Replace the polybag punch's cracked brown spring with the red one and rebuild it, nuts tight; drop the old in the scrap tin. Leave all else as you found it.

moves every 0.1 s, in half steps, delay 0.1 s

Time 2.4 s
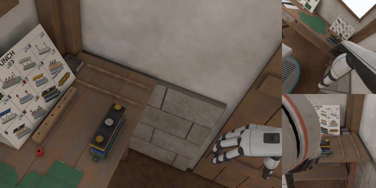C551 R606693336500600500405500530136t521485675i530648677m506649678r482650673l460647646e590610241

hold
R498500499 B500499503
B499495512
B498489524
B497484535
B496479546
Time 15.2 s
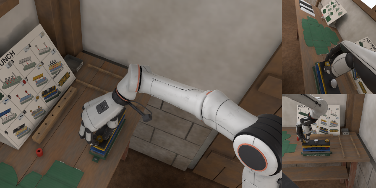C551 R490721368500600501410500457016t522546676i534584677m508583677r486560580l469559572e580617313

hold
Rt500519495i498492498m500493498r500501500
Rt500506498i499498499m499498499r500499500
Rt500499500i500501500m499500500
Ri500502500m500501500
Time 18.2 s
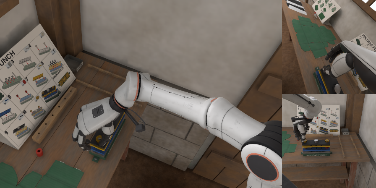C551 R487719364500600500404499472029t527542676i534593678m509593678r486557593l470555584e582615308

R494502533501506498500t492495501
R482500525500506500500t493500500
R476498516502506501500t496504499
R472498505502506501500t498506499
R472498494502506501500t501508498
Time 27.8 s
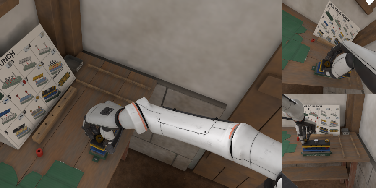C551 R490719368499600501419498559034t521538677i534594678m509594678r486557593l470555584e593610294

Rt500506500i500494500m500494500
R500500500t500506500i500494500m500494500
Rt500501499i500494499m500499499
Rt500504499i499498499m500498499
Rt501511497i499496499m499495498r500501498l500500499
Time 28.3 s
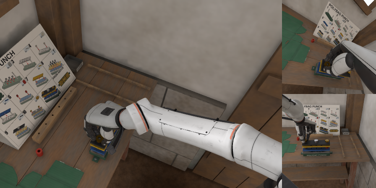C551 R490719368498600501419498559020t522544678i534585679m509588679r486557593l470555584e594610293

Rt501517495i498493498m499491497r500500496l501500496
Rt501516496r500500496l501501496
R501500498500498500500r500500496l501501496
R501500498500488500500r500501496l501501496
R501500498500476500500r500501496
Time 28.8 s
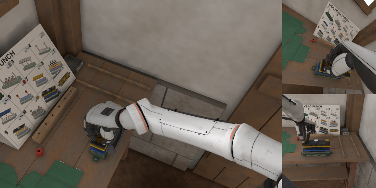C551 R490719368498600501419498559018t521546677i534585678m509587678r486557589l470556580e594610293

R502500501499470502500t501516495i499492497r500501496l500501497
R500498500499470502500t501518494i499491497m500491496r500501496l500501497
R500498500499470502500t501520494i498491497m500490496r500501496l500501497
R501498498500470500500r500501497l500501497
R500496500500472500500r500502498l500501498
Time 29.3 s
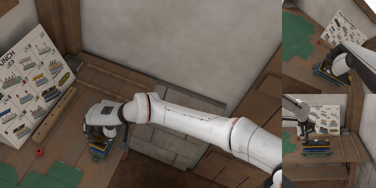C551 R490719368498600501407498536017t521547677i534584678m509587678r486558582l469558575e592610296

R500488500497484501500r499502498
R500482500497496501500
R501472498
R496468500
R474468510500504500500
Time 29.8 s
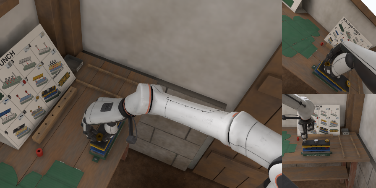C551 R490716368498600501403497523018t521547677i534584678m509587678r485560580l469559573e592611297

R446472522499508497500
R425490531499510497500
R413510538501512498500
R413530538501512498500
R423546532500510500500
